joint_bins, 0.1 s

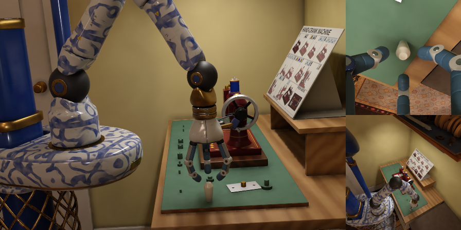R joints -6 29 -6 120 6 30 64, 453 13 88, 1 1 -100, 38 -93 0, 45, tips 0 -30 147, 27 15 147, -26 16 147. Torso joints 517. Base. Camera 797 -922 482, -41 88 -23, 91 40 -7

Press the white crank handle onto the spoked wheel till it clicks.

128 128 128 128 128 128 128 80 128 128 128 128 128 128 128 128 128 128 128 128 128
